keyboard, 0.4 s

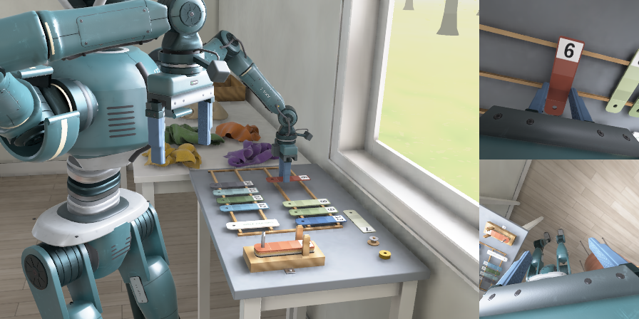R -86 256 796, 0 100 0, -53 0 -85, 110. L 166 620 1623, 1 100 1, 21 1 -98, 39. Base. Camera 668, 1 33 94, 100 -3 0

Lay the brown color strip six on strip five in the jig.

L> a10 r15 s93 x6
